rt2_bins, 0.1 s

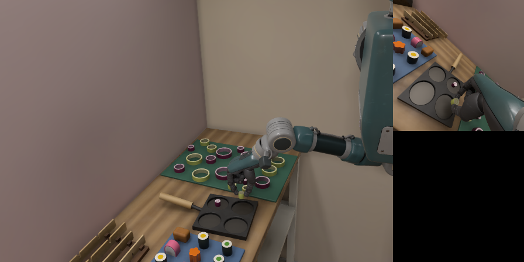R 382 -138 68, 2 -1 -100, 100 1 2, 6, tips 15 31 125, 16 59 126, 7 44 71, -10 40 63, -21 40 56. Base. Camera 149 622 660, 38 -82 -43, -92 -38 -9

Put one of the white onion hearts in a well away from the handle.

0 128 128 127 128 128 128 255 128 128 128 128 128 128 128 128 128 128 128 128 128 128 128 128 128 128
